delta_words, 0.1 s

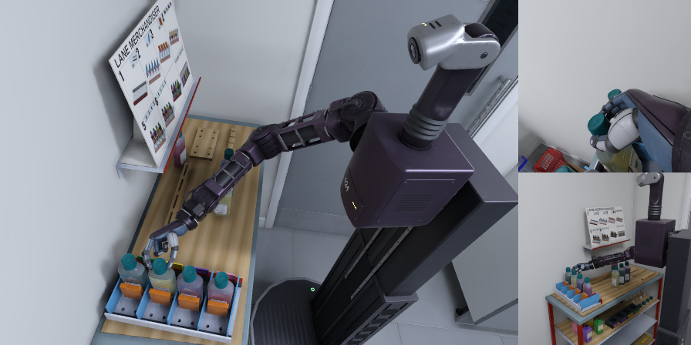R -159 764 370, 2 37 -93, -100 1 -2, 29, tips 13 17 104, 20 58 105, 5 58 106, -8 36 47, -18 35 43. Base. Camera 954, 9 73 68, 99 -12 0

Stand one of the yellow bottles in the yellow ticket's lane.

R down 2 near 2 tipaway 0 close 15t502517496i499492498m500490497r500500500l500500500 B500500500
